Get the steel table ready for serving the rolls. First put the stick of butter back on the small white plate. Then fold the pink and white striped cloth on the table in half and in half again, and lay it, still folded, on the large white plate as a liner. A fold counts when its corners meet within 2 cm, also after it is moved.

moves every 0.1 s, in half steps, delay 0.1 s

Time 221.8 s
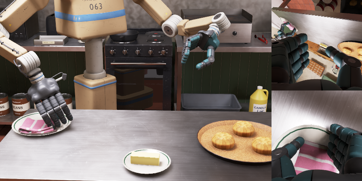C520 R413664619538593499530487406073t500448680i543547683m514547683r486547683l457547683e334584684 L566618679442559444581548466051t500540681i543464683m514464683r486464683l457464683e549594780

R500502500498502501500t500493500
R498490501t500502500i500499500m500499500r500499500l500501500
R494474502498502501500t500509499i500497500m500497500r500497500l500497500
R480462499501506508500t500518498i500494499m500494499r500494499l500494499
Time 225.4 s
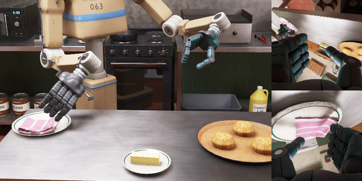C520 R406654619436565459529472409071t500450680i543547684m514547684r486547684l457547684e391621710 L567618679442559444581548466051t500540681i543464683m514464683r486464683l457464683e549594781

R510484505497498493500t500492500i500508500m500508500r500508500l500508500
R522468507494494485500t500486500i500513500m500513500r500513500l500513500
R530454510493492481500i500512500m500512500r500512500l500512500
R536444510492490478500
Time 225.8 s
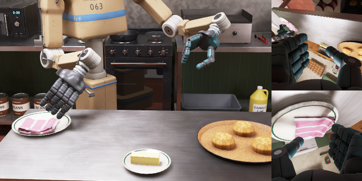C520 R409651620441568456530468410083t500445681i543554684m514554684r486554684l457554684e391621711 L567618679442559444581548466051t500540681i543464683m514464683r486464683l457464683e549594781

R540438509490490474500
R541438508489490472500
R541440508490490474500
R538444509491490476500
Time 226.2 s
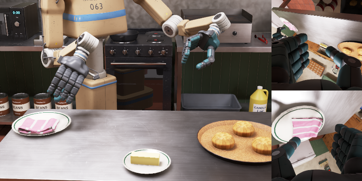C520 R418638621458574447529456415098t500437680i543561684m514561684r486561684l457561684e392621714 L567618679442559444581548466051t500540681i543464683m514464683r486464683l457464683e549594781

R531454508492492479500
R522466507492496486500
R512482504495498493500
hold
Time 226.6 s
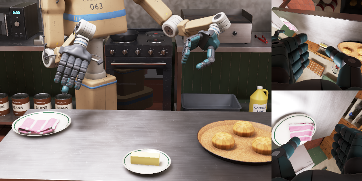C520 R426628622473576441526447420099t500436680i543561684m514561684r486561684l457561684e393621714 L567618679442559444581548466051t500540681i543464683m514464683r486464683l457464683e549594781

hold
hold
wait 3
R499502503
hold
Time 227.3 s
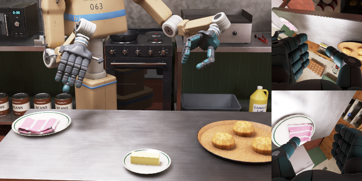C520 R426627622474576440526446420099t500436680i543561684m514561684r486561684l457561684e394621715 L567618679442559443581548466051t500540681i543464683m514464683r486464683l457464683e549594781

hold
R497500503
hold
hold
hold
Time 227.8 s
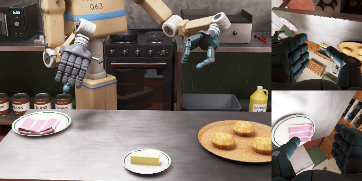C520 R426627622474576440526446420099t500436680i543561684m514561684r486561684l457561684e394621715 L567618679442559444581548466051t500540681i543464683m514464683r486464683l457464683e549594781

hold
hold
hold
hold
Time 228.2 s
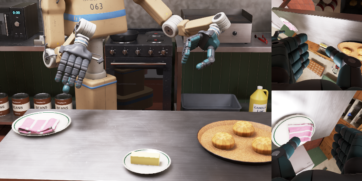C520 R426627622474576440526446420099t500436680i543561684m514561684r486561684l457561684e394621715 L567618679442559444581548466051t500540681i543464683m514464683r486464683l457464683e549594781

hold
hold
hold
hold
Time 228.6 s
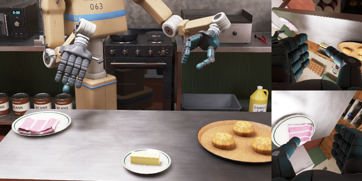C520 R426627622474576440526446420099t500436680i543561684m514561684r486561684l457561684e394621715 L567618679442559443581548466051t500540681i543464683m514464683r486464683l457464683e549594781

done
